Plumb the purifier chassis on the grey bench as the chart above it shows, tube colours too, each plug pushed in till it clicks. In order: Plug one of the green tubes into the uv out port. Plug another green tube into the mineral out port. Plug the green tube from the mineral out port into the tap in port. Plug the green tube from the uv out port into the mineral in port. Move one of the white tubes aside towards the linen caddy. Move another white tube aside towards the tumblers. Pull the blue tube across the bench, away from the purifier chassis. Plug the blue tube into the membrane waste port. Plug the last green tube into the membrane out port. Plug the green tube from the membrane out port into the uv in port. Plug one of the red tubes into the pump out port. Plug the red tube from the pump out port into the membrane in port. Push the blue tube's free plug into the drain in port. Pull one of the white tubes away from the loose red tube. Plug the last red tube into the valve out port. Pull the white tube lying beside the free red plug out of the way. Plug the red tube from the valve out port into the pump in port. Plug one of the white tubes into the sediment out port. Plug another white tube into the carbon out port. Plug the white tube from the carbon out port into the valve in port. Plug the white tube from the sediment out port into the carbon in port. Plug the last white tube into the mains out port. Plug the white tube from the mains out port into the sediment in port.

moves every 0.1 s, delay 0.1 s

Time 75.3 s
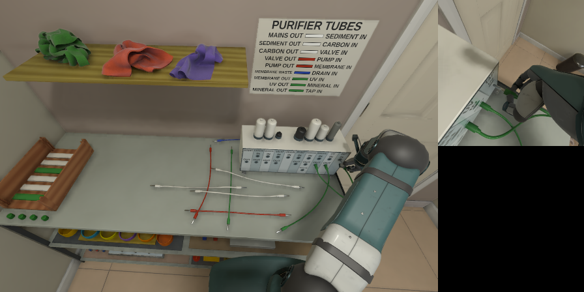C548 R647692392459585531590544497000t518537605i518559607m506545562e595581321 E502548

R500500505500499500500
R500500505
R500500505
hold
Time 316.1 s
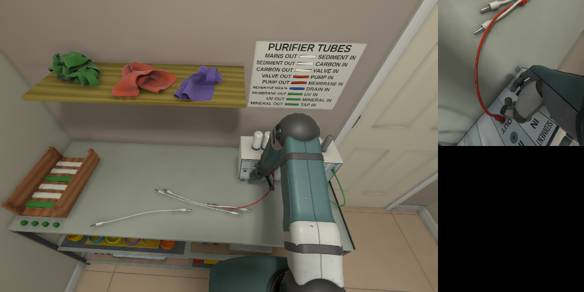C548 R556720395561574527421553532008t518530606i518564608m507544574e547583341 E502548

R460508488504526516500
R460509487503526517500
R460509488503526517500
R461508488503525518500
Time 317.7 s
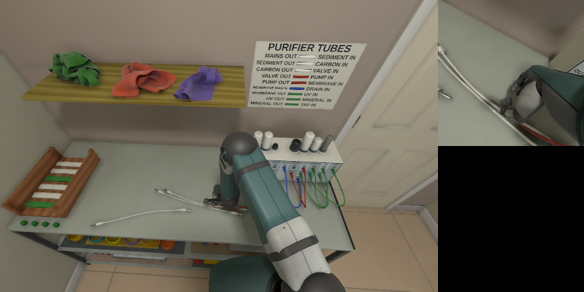C548 R489736373465593496509508599008t518530606i518564608m507544574e512597340 E502548

R478506492496512513500
R485503495498508509500
R491502497499504505500
hold
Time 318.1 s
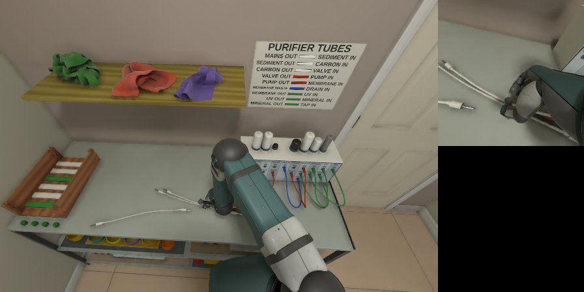C548 R480737371449586498522515596008t518530606i518564608m507544574e506601338 E502548

R499500499500501501500
hold
R500500500500500500500
hold
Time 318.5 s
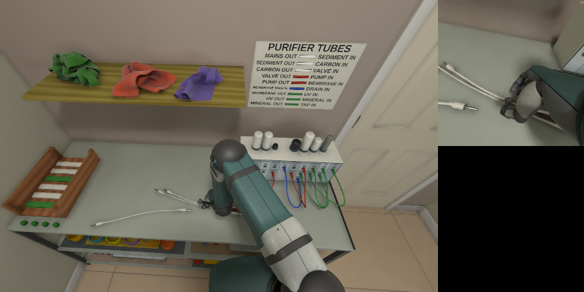C548 R479737371448585499523515596008t518530606i518564608m507544574e505602338 E502548

R499501500
R496506500501497499500
R493511500502495497500
R492514500502494497500
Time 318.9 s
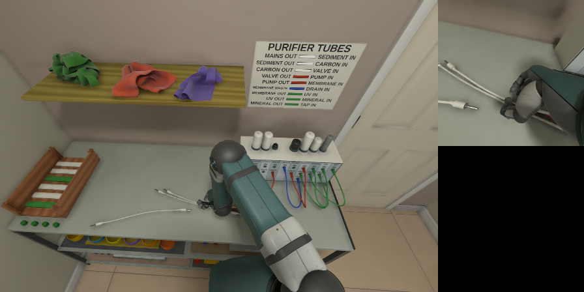C548 R478739371449586498520514597008t518530606i518564608m507544574e505603338 E502548

R494514500501495498500
R497512500501497499500
R499509500
R500505500
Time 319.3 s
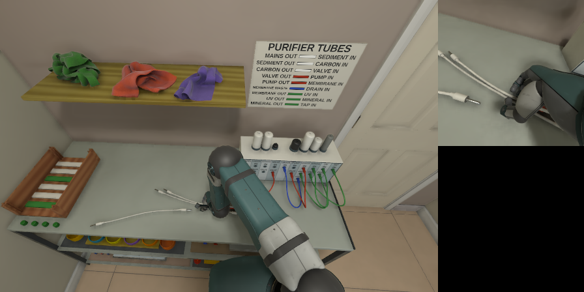C548 R476745371452587497515512598008t518530606i518564608m507544574e503608338 E502548

hold
R500500500500500500500
Rt499505500i500495500
hold
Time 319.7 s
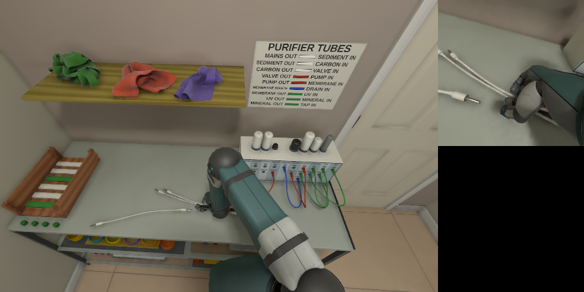C548 R476746371452587497515512598008t518530606i518563608m507544574e503610338 E502548

Rt500504500
Ri500495500
Rt500501500i500495500
Rt500502500i501495500
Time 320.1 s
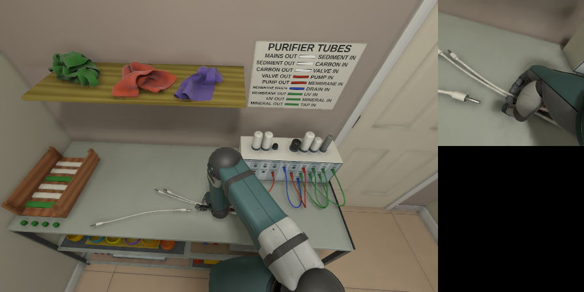C548 R476746371452587497515512598000t518535607i518557608m507544574e503610338 E502548

Rt500502500i501495500
Rt500503500i501495500
Rt500503500i500495499
Rt500500499i500498499
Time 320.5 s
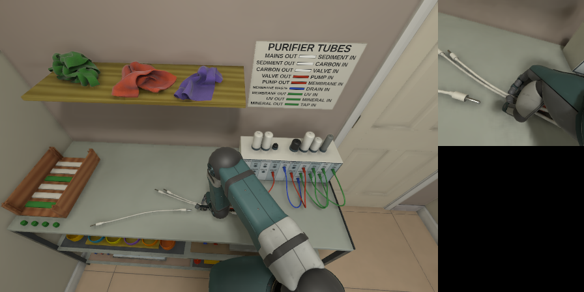C548 R476745371452587497515512598000t518536607i519553609m507544574e503610338 E502548

Rt501509495i502490494m500500498
Rt502518488i504483487m500500497
Rt503524483i505479482m500500497
Rt503523484m500500497
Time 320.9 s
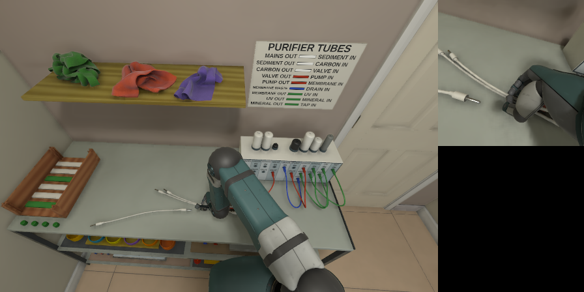C548 R476745371452587497515512598000t518537606i519552608m507544572e503610338 E502548

Rm500500497
Ri505480484m500500497
Rm500500497
Rm500500497
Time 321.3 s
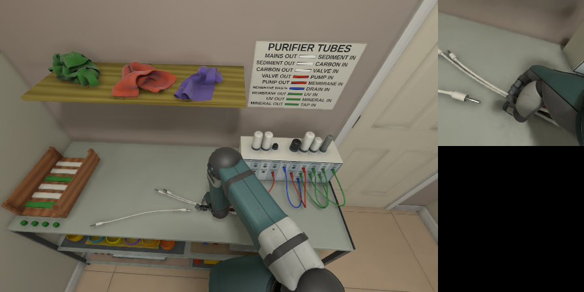C548 R476746371452587497515512598000t518537606i519552608m507544569e503610338 E502548

Rm500500497
Ri505479483m500500497
Rm500500497
R501498501m500501498
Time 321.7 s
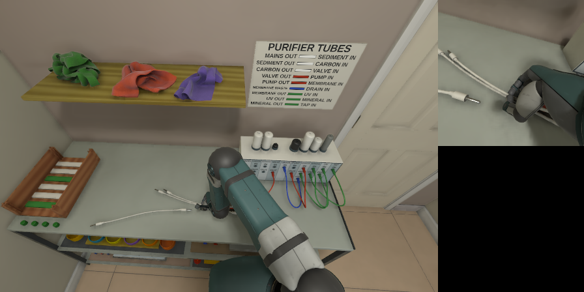C548 R476745371452587497515512598000t518537606i519552608m507544565e503610338 E502548

R501491504501500500500m500501498
R502485509502500500500
R504487521505501500500t503523484
R506493533507502501500
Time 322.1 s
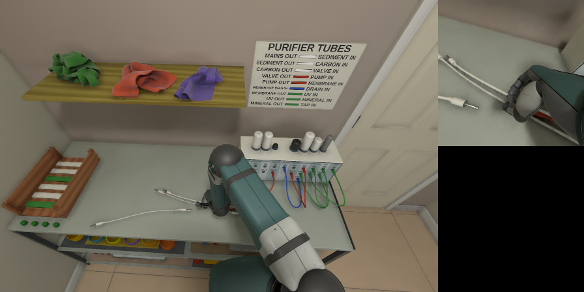C548 R476741373452588499515510598000t518537606i519552608m507545563e504607338 E502548

R506501536508502501500
R506507534508501500500
R504512522505501500500
R503514511503501500500
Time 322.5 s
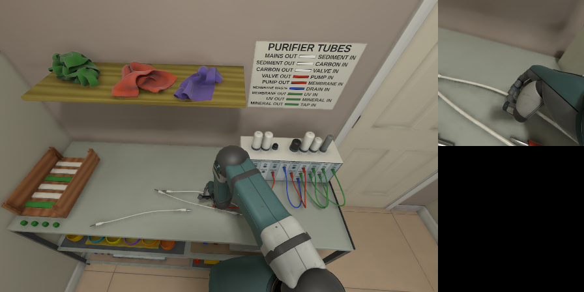C548 R478742388451587509517499599000t518537606i519552608m507545563e508611340 E502548

R502510504
hold
hold
hold
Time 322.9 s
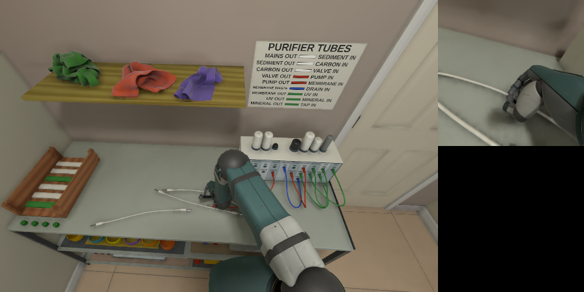C548 R479746389451586510517498598000t518537606i519552608m507545563e509616341 E502548

hold
hold
R500500499500500500500t503520486i504482485m500500501
Rt501509495i501494494m500499505
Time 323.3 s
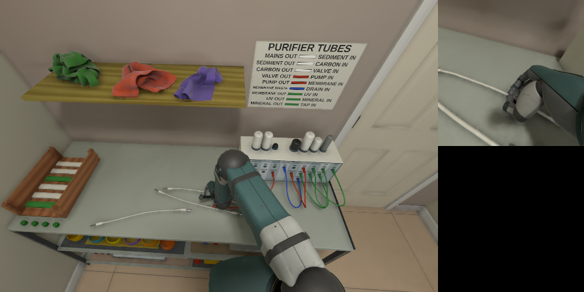C548 R479746389451586510517498598000t518537606i519552608m507545563e509616341 E502548

R500500500t500495499i499509499m499498508
Rt499489501i498515500m499499506
Rt499487502i498516500
Rt500491502i499510501m500500502
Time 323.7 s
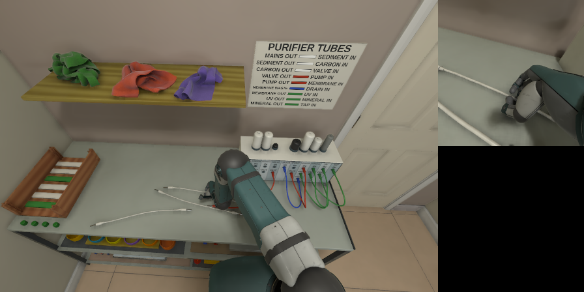C548 R479746389451586510517498598006t517531606i518562607m506543570e509616341 E502548

Rt500498500i500503500m500500504
Ri500499500
Rt500501499
hold
hold
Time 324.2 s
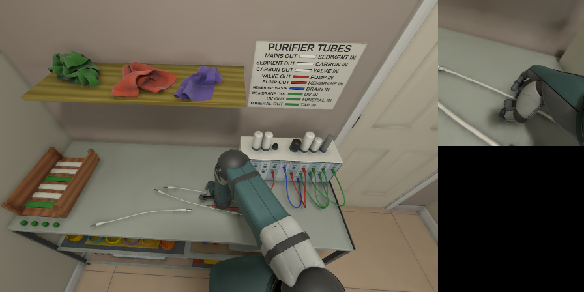C548 R479746389451586510517498598014t517527606i517567607m506543574e509616341 E502548

hold
R501491499t500501500i500499500
R503483495t500506498i501494498m500500498
R512484483502499499500t500502499i500498499m500501500
R522491468503499498500t500507498i501494498m500500498
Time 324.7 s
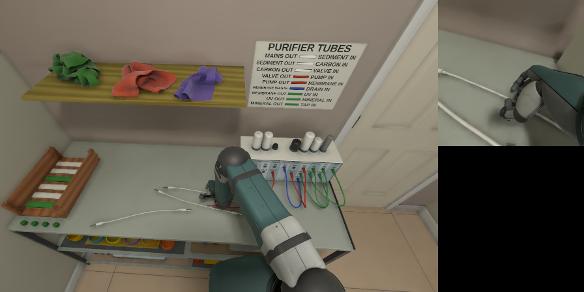C548 R480741388451586511517497598009t517529606i518565607m506543573e509612341 E502548

R527496460504499498500t500499500i500499500m500500501
R528497459504499497500t501504499i501495499m500500499
R526498461504499497500t500497502i499503502m500500502
R521498467504499498500
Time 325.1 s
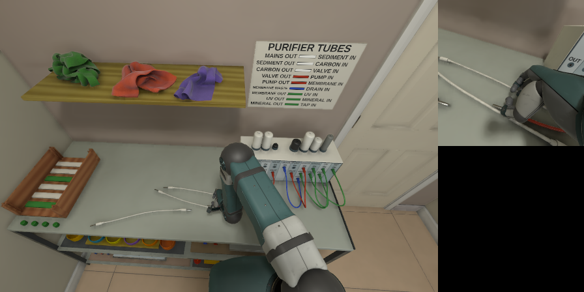C548 R491739372454588515515491598005t518532605i518561606m506543572e512609342 E502548

R515499476
R511499484501500499500
R506500490t500499500
R503500495
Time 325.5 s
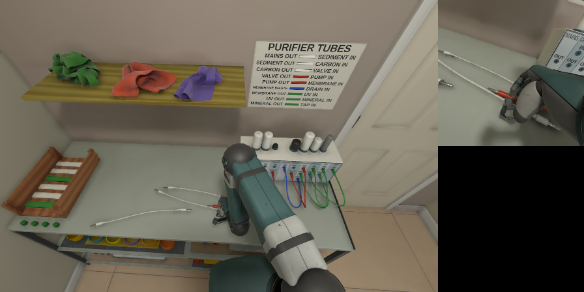C548 R498739363456588518515488598010t517529607i517565608m506543574e513611342 E502548

hold
hold
hold
R496503509491502499500
R492507517482504498500
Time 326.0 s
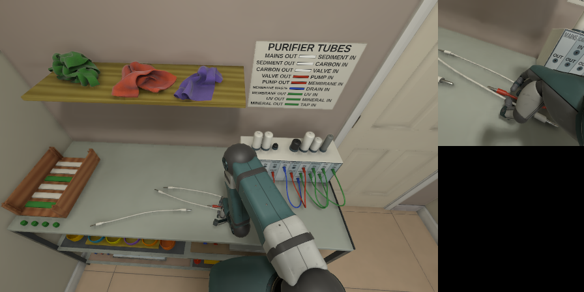C548 R498739362456588518515488598010t517529606i517565608m506543574e514611342 E502548

R491509521479505498500
R493510518480506498500
R496511512487504498500
R498510506494502499500t500502500i500499500
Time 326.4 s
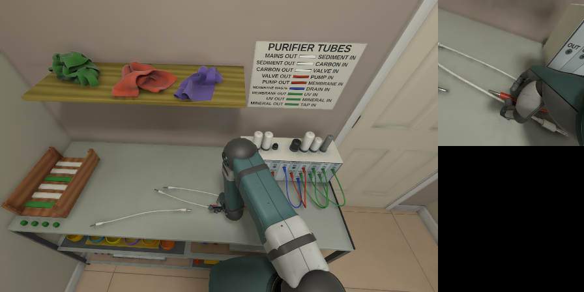C548 R495743368458591497522514597010t517529606i517565608m506543574e513604342 E502548

R500507500498500499500t501504499i501496499m500500499
R501503498500500500500t501509497i502492497m500500497
R502502503503501501500t501512494i502488494
R503502512507502503500t501510495m500500497
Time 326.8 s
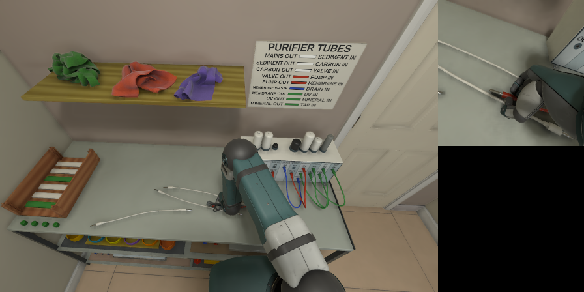C548 R494746369459591492523519596005t518533606i518562607m506543573e513606342 E502548

R504502518514500503500t501506498i501494498m500500497
R504502517518497502500t500502500i500498500m500500497
R502502510513497501500t499500500i500500501m500500497
R501501504506499500500t499503499i500497499m500500497
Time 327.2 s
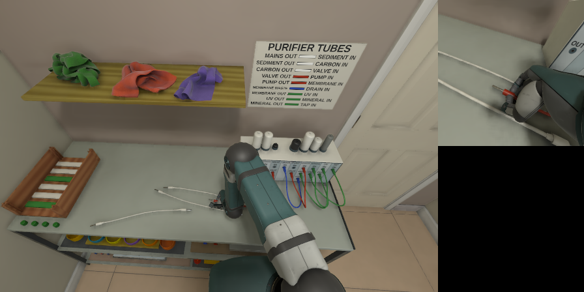C548 R495746376456590507522503597001t519535605i519559606m506543569e515612343 E502548

R500502501t500511496i502490496
R500504501t501519490i503484490m500501498
Rt502521488i504481489m500501498
Ri503481488m500501498
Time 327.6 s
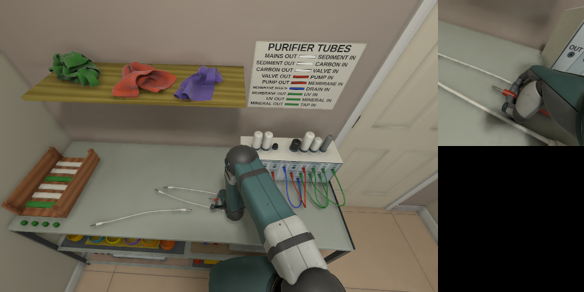C548 R495747377456589511521498598000t518536605i519559607m506543566e515614343 E502548

Ri503481488m500501498
Rt503521487i504481487
hold
hold
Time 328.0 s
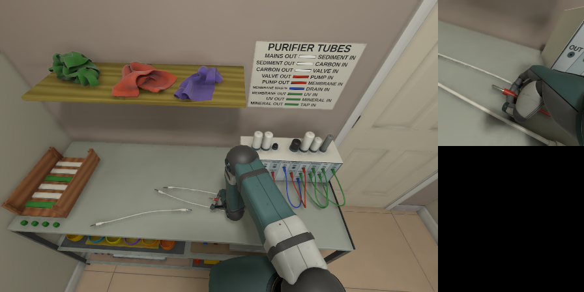C548 R495747378456589512521498598000t518536605i519558607m506545564e516614343 E502548

hold
hold
hold
hold
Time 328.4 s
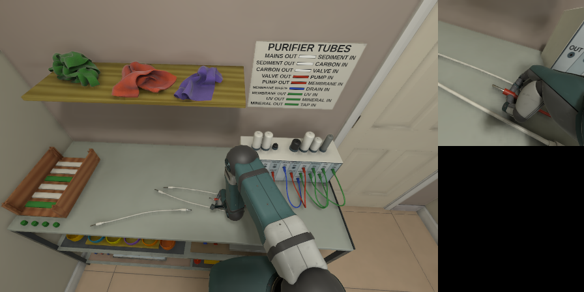C548 R495747378456589512521497598000t518537605i518558607m506545563e516614343 E502548

R500492499
R503480499498502501500
R516470501496508503500
R530467502493513505500
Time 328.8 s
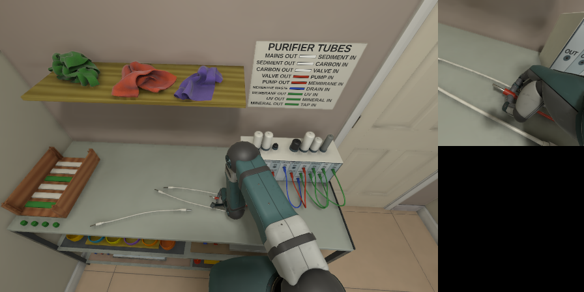C548 R497741377455589511523499597000t518537605i518559607m506545563e516610343 E502548

R540469503491518506500
R545472504491520507500
R548474505491522507500
R549476505490522507500
